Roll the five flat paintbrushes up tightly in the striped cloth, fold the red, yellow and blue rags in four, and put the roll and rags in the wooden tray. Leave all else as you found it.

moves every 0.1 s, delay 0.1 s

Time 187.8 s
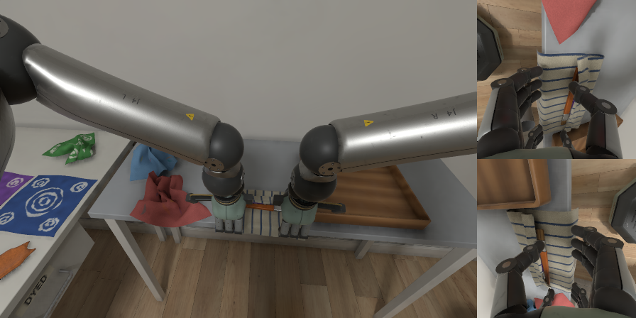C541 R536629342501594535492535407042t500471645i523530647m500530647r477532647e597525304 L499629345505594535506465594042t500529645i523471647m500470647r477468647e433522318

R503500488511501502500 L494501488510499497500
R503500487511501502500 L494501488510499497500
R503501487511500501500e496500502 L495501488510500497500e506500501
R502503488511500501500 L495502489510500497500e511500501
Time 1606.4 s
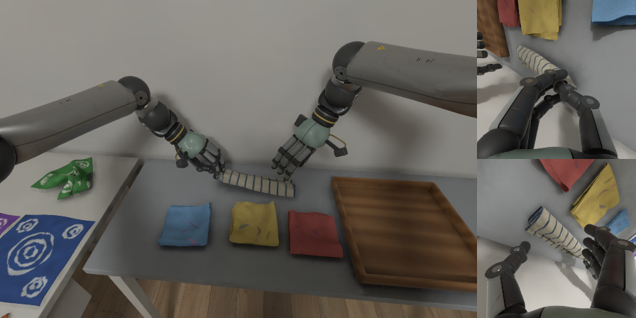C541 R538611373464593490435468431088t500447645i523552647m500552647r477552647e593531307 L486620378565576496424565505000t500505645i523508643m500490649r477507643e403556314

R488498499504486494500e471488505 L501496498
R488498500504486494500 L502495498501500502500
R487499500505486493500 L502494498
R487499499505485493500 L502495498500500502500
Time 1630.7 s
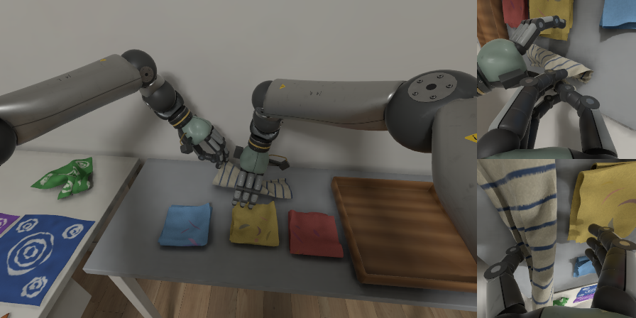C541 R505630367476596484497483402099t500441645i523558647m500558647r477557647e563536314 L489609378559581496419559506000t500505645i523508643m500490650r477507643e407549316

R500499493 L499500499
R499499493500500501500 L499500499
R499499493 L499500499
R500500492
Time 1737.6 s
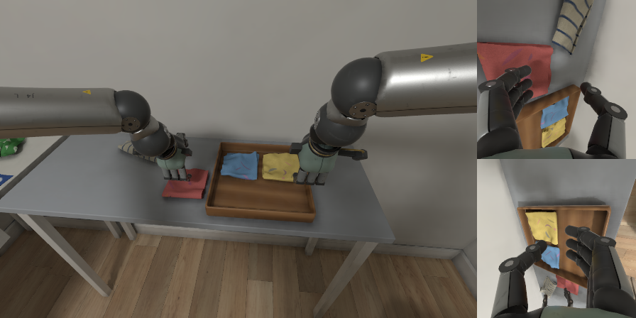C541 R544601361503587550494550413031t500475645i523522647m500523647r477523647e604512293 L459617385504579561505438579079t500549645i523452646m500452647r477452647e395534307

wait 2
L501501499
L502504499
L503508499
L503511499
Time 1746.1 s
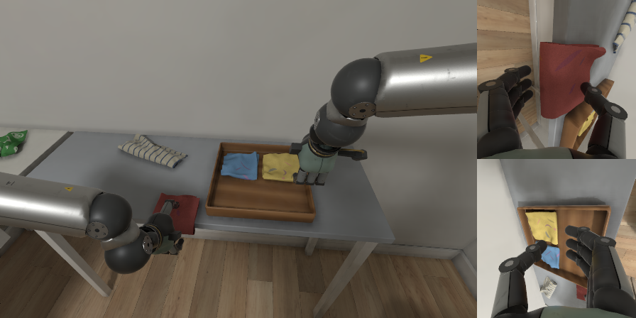C541 R544602361503587550494550413031t500475645i523522647m500523647r477523647e604512294 L457640345505571571505429570080t500550645i523452646m500451647r477452647e384552301

L502494508
L502492507501500500500
L501489504
L500487499
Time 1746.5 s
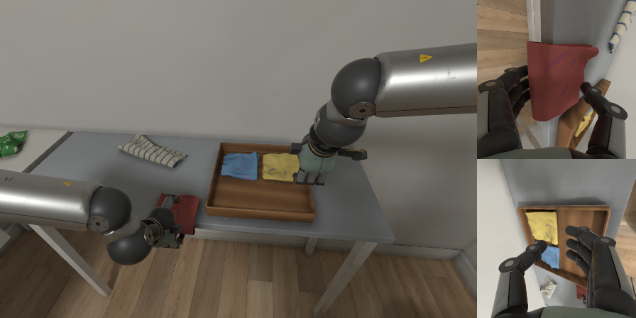C541 R544602361503587550494550413031t500475645i523522647m500523647r477523647e604512294 L457638348505570571505428570080t500550645i523452646m500451647r477452647e384551301

L500486496
L500486495
L500487496
L499490496
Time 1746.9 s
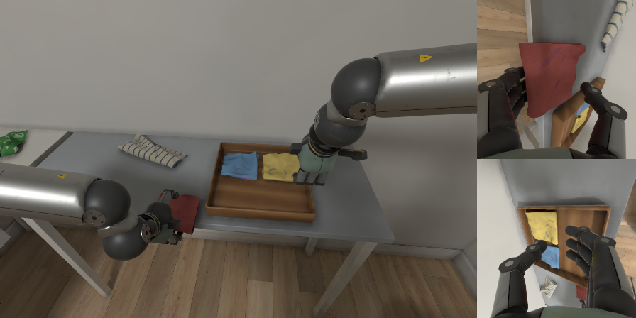C541 R544602361503587550494550413031t500475645i523522647m500523647r477523647e604512294 L457632347505570572505428570080t500550645i523452646m500451647r477452646e385548301

L500493497
L500495497
hold
hold
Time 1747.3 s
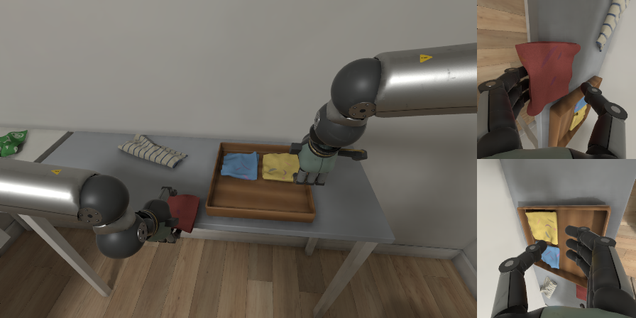C541 R544602361503587550494550413031t500475645i523522647m500523647r477523647e604512294 L457629346505570572505428570080t500550645i523452646m500451647r477452646e385545301

hold
hold
L501500498t500497500i500504500m500504500r500504500
L501501498t500494500i500507500m500507500r500507500
L501501497t500491500i500510500m500510500r500510500
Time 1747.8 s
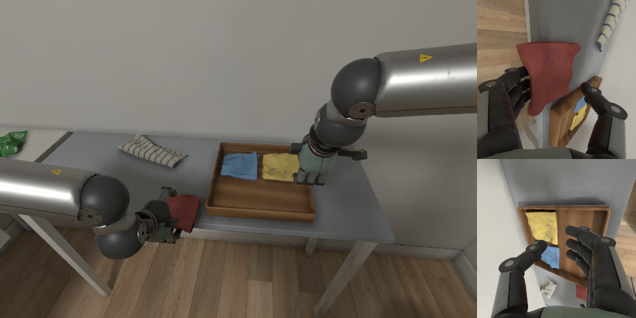C541 R544602361503587550494550413031t500475645i523522647m500523647r477523647e604512294 L457629346505570572505428570078t500549645i523454646m500453647r477454646e385545301

L500501497t500490500i500511500m500511500r500511500e500500499
L500501497t500492500i500512500m500511500r500512500e500500500
L500501497t500492500i500512500m500511500r500512500
L501501497t500491500i500512500m500512500r500512500
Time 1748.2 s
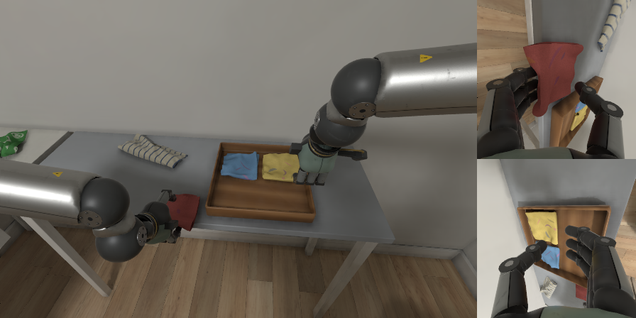C541 R544602361503587550494550413031t500475645i523522647m500523647r477523647e604512294 L457630345505570572505428569055t500539645i523467646m500466647r477467647e386546301

L501501497t500489500i500512500m500512500r500512500
L501501497t500488500i500512500m500512500r500512500
L500501497t500488500i500512500m500512500r500512500
L500501497t500488500i500505500m500505500r500505500
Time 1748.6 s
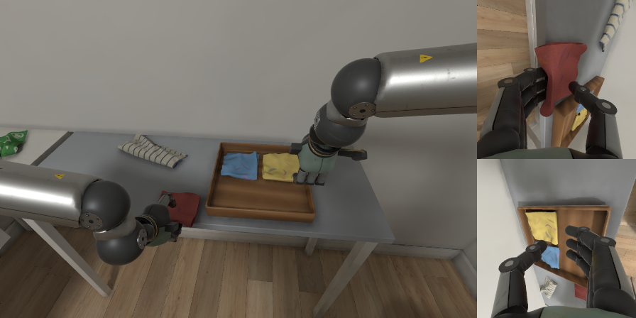C541 R544602361503587550494550413031t500475645i523522647m500523647r477523647e604512294 L457631345505570572505428570030t500528645i523481647m500480647r477481647e386546302

L500501497t500488500i500505500m500505500r500505500
L501501497t500498499i500502499m500502499
L501501496t500495498i500505499m500506499r500506499
L501501496t500497500i500501500m500502500r500501500
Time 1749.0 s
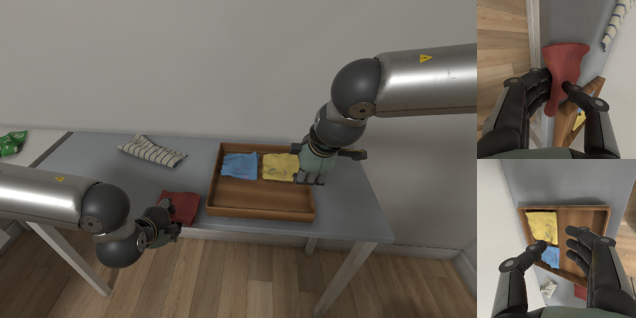C541 R544602361503587550494550413031t500475645i523522647m500523647r477523647e604512294 L457632344505570572505428570014t500518645i523487646m500486646r477487647e386547302

L500501497t500496499m500501500r500501499
L500501497t500492498i500502499m500502499r500503499
L500501497t500488495i500506498m500505498r500507498
L501502497m500505498
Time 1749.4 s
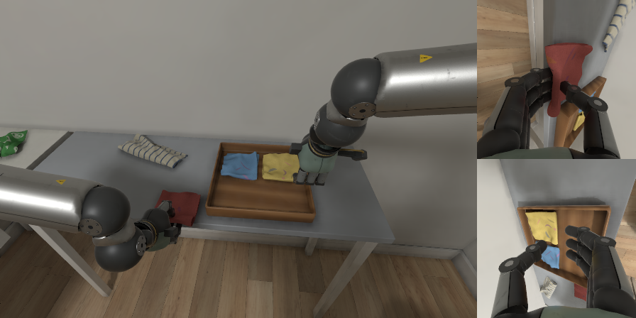C541 R544602361503587550494550413031t500475645i523522647m500523647r477523647e604512294 L457633343505570572505428569006t500512643i523489646m500489646r477490646e386548302

L501502496t500494498
L501501496t500498500i500501500m500503500r500501500
L500501497t500500501i500499501m500502500r500499501
L500501497t500501501
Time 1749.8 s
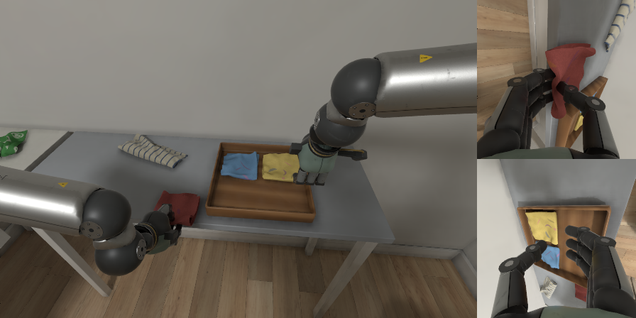C541 R544602361503587550494550413031t500475645i523522647m500523647r477523647e604512294 L457634342505570572505428570002t500509642i523493645m500489646r477494645e386548302

L500501497t500501501m500502500
L501501496t500501501i500499501
L501501497t500502501m500501500r500499501
hold
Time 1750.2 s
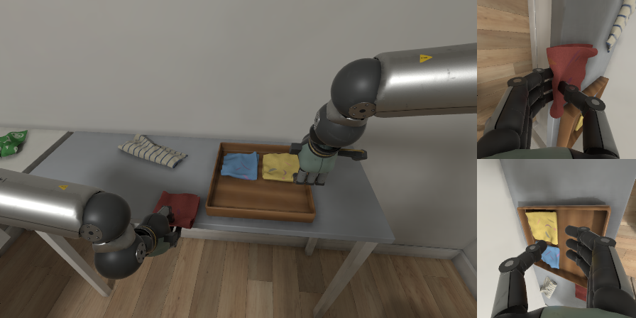C541 R544602361503587550494550413031t500475645i523522647m500523647r477523647e604512294 L457635341505570572505428569003t500510644i523491646m500489647r477493646e386549302

hold
L500499498
hold
hold
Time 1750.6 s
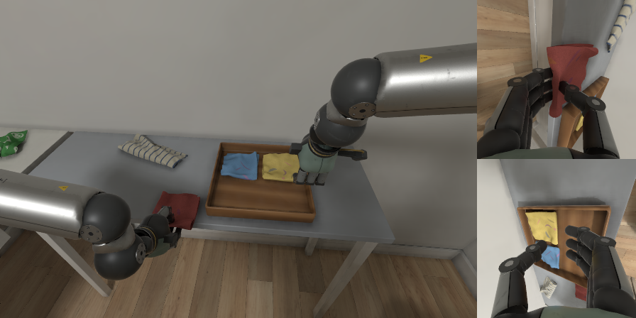C541 R544602361503587550494550413031t500475645i523522647m500523647r477523647e604512294 L456635341505570572505428569004t500511644i523491646m500490647r477492647e386550302

L501499499
Lt500491497m500508497
Lt500489496
Lt500489496
hold
hold
Lt500492496m500508497
hold
Lm500508497
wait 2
R502499498 L501496500
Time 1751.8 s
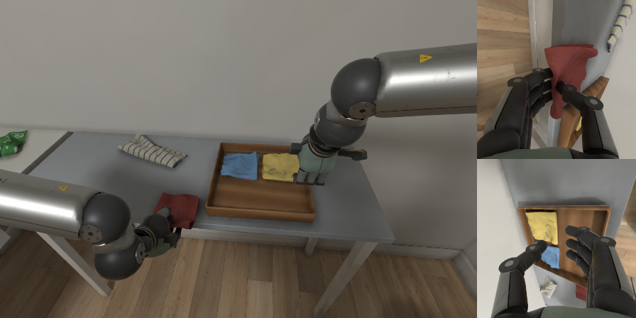C541 R544602361503587550494550413031t500475645i523522647m500523647r477523647e604512294 L456635341505570572505428570000t500507643i523491646m500489647r477492647e386550302

R503499498 L501493502
R505498497 L501487504e502489501
R507498496499500500500 L501481507e503484501
R510497495 L502477510m500508497e501483498
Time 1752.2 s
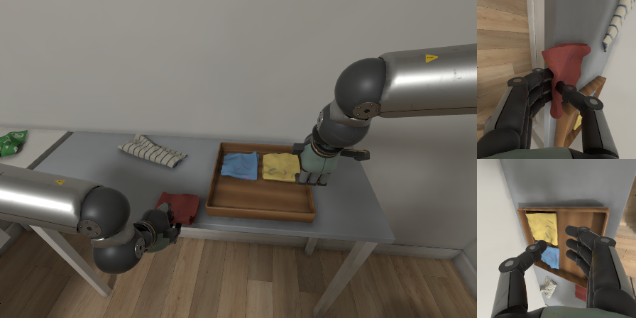C541 R545601361503587550494550413031t500475645i523522647m500523647r477523647e605512293 L457631342505570572505428570000t500507643i523491646m500489647r477492647e386547302

R511497494499500500500 L502474512
R510497494498500500500 L502473513
R511498494e505498494 L501474513
R511497495499500500500 L502474514
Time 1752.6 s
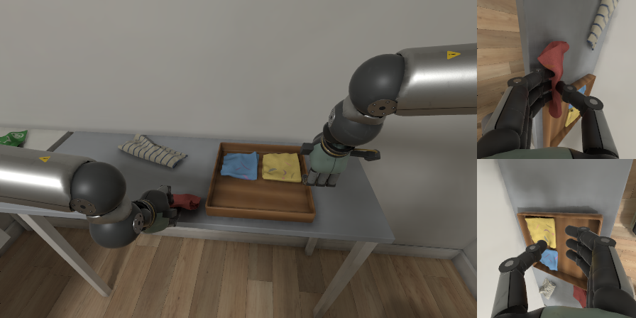C541 R550600359503588547494548412031t500475645i523522647m500523647r477523647e608512290 L457621348505570572505428570001t500507643i523490646m500489647r477492647e386540301

R510497494499500500500 L504474514
R511497494498500500500 L507475513
R511497495 L510475514501500500500
R511497495499501500500 L512476514
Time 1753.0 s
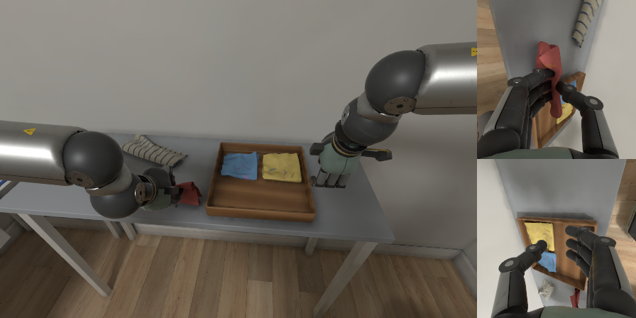C541 R555599357503589546494546411031t500475645i523522647m500523647r477523647e612511287 L459610354505570572505428570001t500507643i523490646m500489647r477492647e386534299

R511498494499500500500 L514477513e515482506
R511497494498500500500 L514477512
R510497495 L515477512e517479504
R509497496499500500500 L513480511e516478502
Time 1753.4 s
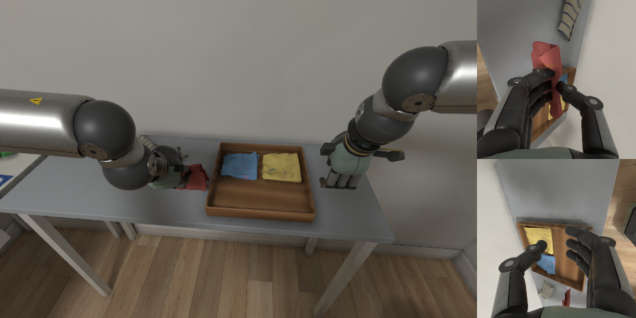C541 R559598355503590544494544410031t500475645i523522647m500523647r477523647e616512284 L465600360505569572504428569001t500507643i523490646m500489647r477492647e392527301

R508498495499500500500 L510482510e513483501
R505498496 L507487506e509491501
R503498498 L504493503e505497501
L501496501e503500501
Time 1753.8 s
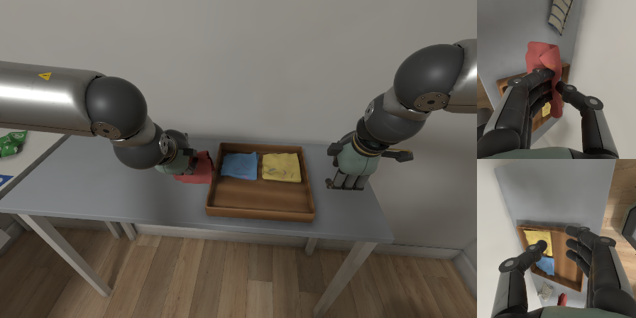C541 R562598354503590543494543410031t500475645i523522647m500523647r477523647e618512282 L469594364505569572505428569001t500507643i523490646m500489647r477492647e397519302

R500499499 Le501501501
hold
L500499499
hold
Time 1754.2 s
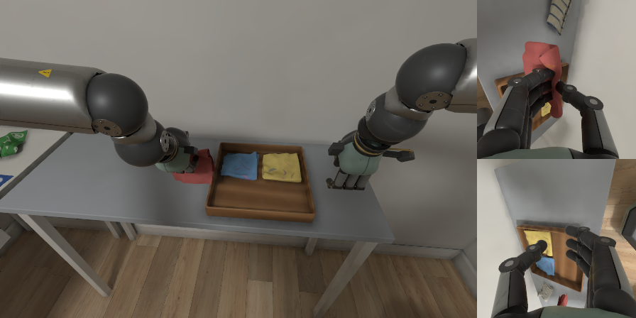C541 R562598354503590543494543410031t500475645i523522647m500523647r477523647e618512281 L469593365505569572504428569001t500507643i523490646m500489647r477492647e397519302

hold
hold
hold
hold
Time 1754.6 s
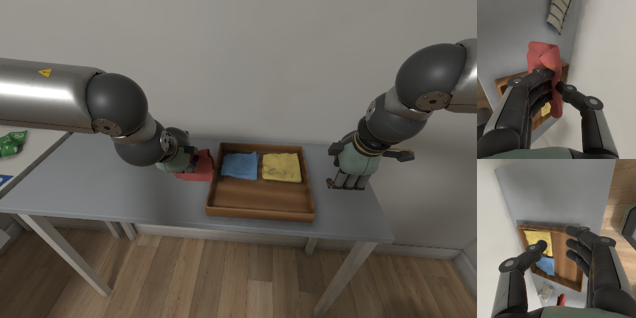C541 R562598354503590543494543410031t500475645i523522647m500523647r477523647e618512281 L469593365506569572504428569001t500507643i523490646m500489647r477492647e397519302

hold
hold
hold
hold
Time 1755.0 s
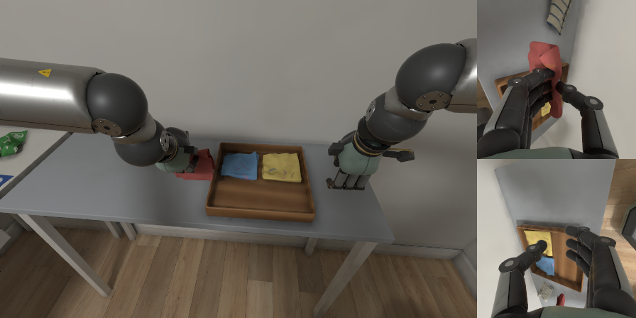C541 R562598354503590543494543410031t500475645i523522647m500523647r477523647e618512281 L469593365506569572504428569001t500507643i523490646m500489647r477492647e397519302

hold
hold
hold
hold
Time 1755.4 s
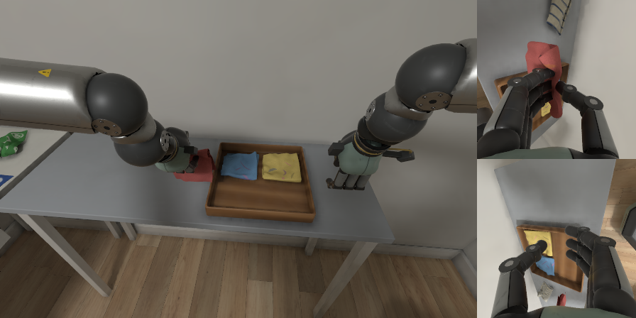C541 R562598354503590543494543410031t500475645i523522647m500523647r477523647e618512281 L469593365506569572504428569001t500507643i523490646m500489647r477492647e397519302

hold
hold
hold
hold
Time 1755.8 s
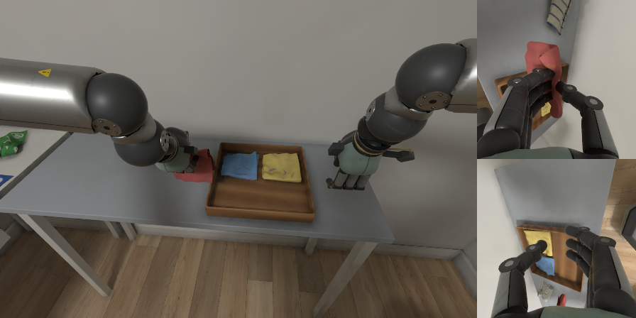C541 R562598354503590543494543410031t500475645i523522647m500523647r477523647e618512281 L469593365506569572504428569001t500507643i523490646m500489647r477492647e397519302

hold
hold
hold
hold
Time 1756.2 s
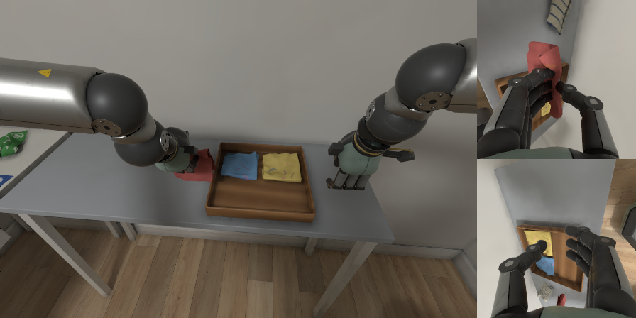C541 R562598354503590543494543410031t500475645i523522647m500523647r477523647e618512281 L469593365506569572504428569001t500507643i523490646m500489647r477492647e397519302

hold
L503499501
L506499503
L513499507
L518498512
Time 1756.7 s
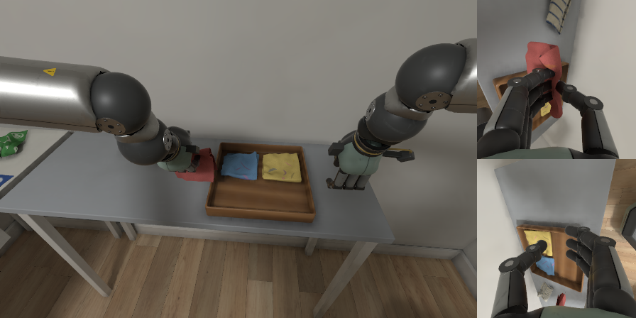C541 R562598354503590543494543410031t500475645i523522647m500523647r477523647e618512281 L471593366506569572504428569001t500507643i523490646m500489647r477492647e399519303

L523498515
L526498516
L527497517501500501500
L527497517
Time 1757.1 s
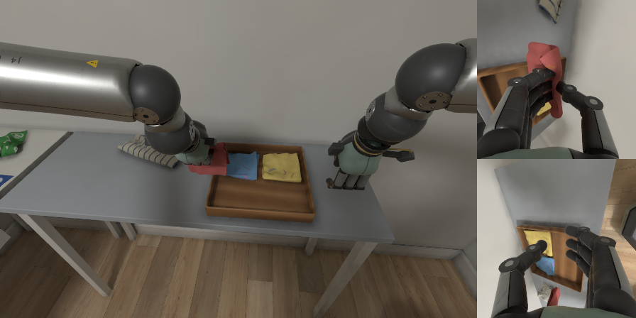C541 R562598354503590543494543410031t500475645i523522647m500523647r477523647e618512281 L480593372505570572504428569001t500507643i523490646m500489647r477492647e408518308

L528498517500500500500
L527498517
L526497517e529501509
L526497517e529501508
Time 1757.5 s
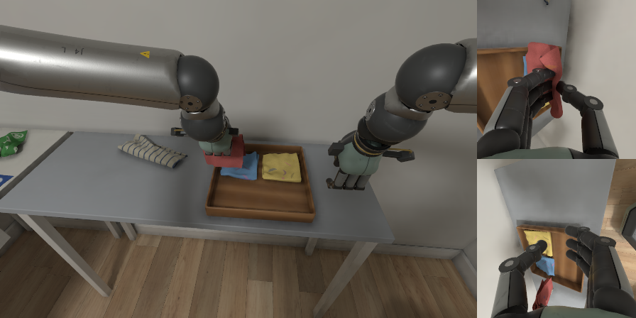C541 R562598354503590543494543410031t500475645i523522647m500523647r477523647e618512281 L492592380505570571505428570001t500507643i523490646m500489647r477492647e421518314

L526497517e528502507
L526497517
L526498518501500500500
L526498517
